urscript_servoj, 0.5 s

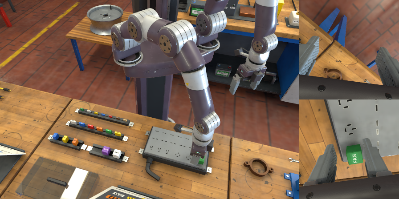R joints -20 52 15 81 0 32 -36, 495 -32 90, 1 0 -100, -83 56 -1, 44. L joints 14 6 24 127 0 23 -14, 319 254 216, 0 0 -100, 0 100 0, 94. Torso joints 825. Base. Camera 816 -319 855, -64 20 -74, 29 96 0
servoj([-0.3470, 0.9108, 0.2621, 1.4087, -0.0057, 0.5504, -0.6305]) # right
rq_move(134) # right
servoj([0.2426, 0.1048, 0.4237, 2.2113, 0.0008, 0.4024, -0.2435]) # left
rq_move(0) # left
set_torso([0.825])
set_base([0.000, 0.000, 0.0000])

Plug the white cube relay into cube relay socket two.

servoj([-0.1115, 0.7146, 0.3986, 1.6846, -0.0082, 0.3375, -0.8629]) # right
rq_move(130) # right
servoj([0.2421, 0.1053, 0.4240, 2.2111, -0.0002, 0.4016, -0.2420]) # left
set_base([0.000, 0.000, 0.0001])
